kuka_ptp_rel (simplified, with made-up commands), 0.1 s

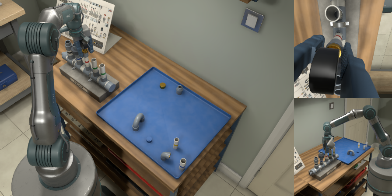R joints -37 25 92 -2 62 -33, 485 340 218, 3 -1 -100, -95 32 -3, 37. Torso joints 96. Base. Camera -138 -607 1209, 48 40 -78, 65 -76 1

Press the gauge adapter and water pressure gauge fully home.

PTP_REL {A1 -0.31, A2 0.00, A3 -0.02, A4 -0.85, A5 -0.04, A6 4.82}
